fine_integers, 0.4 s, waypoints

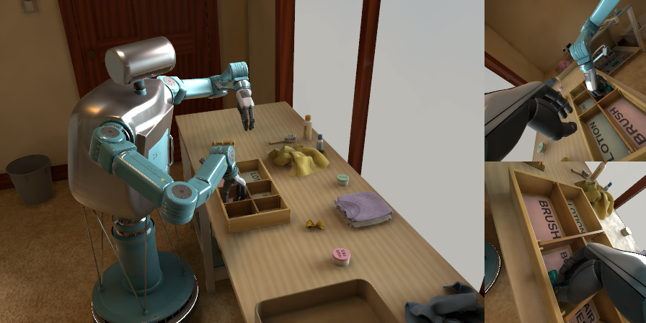R 432 -51 29, -18 -25 -95, 54 78 -31, 28, tips 15 24 125, 21 67 125, 4 67 125. L 451 181 232, 8 -15 -99, -49 85 -17, 18, tips 15 -31 124, 24 -63 125, 6 -64 126. Base. Camera 757 -1301 915, -19 85 -48, 98 20 -3
43238,-5088,2898,-8973,-28740,4547,2777,1510,2389,12455,2127,6662,12519,367,6669,12517,45110,18060,23172,-8023,29817,-2568,1780,1520,-3067,12397,2353,-6337,12509,587,-6358,12579,0,0,0

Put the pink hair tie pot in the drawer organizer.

43241,-5091,4652,-8974,-28741,4548,2602,1501,2553,12456,2125,6698,12519,370,6679,12514,45109,18060,23173,-8023,29817,-2569,1772,1548,-3033,12462,2351,-6345,12508,589,-6353,12582,2,12,5
